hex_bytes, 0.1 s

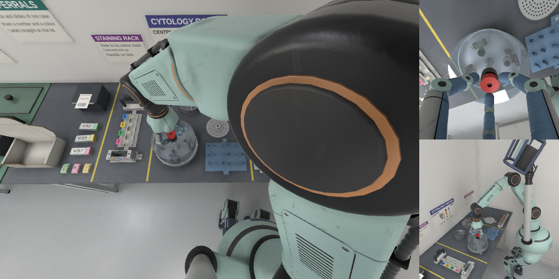R -144 521 255, 0 100 0, 60 0 -80, 38, tips 0 -27 146, 24 13 147, -23 14 147. Base. Head 17 66. Camera 671, 0 91 41, 100 0 0

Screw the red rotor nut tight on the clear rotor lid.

800800800800800800BEA8008148007E17F080181C7EB801800800800800800
